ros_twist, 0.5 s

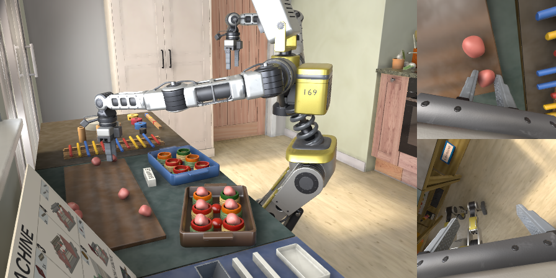R 349 -308 311, 0 0 -100, 0 -100 0, 110. L 609 330 38, 0 0 -100, 29 -96 0, 32. Base. Camera -219 1364 502, 37 -88 -30, -92 -38 -2

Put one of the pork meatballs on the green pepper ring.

right_twist: {linear: {x: 0.000, y: 0.000, z: 0.000}, angular: {x: 0.00, y: 0.00, z: 0.00}}
right_gripper: {position: 0.110}
left_twist: {linear: {x: 0.000, y: 0.000, z: 0.000}, angular: {x: 0.00, y: 0.00, z: 0.00}}
left_gripper: {position: 0.027}
cmd_vel: {linear: {x: 0.000, y: 0.000}, angular: {z: 0.000}}
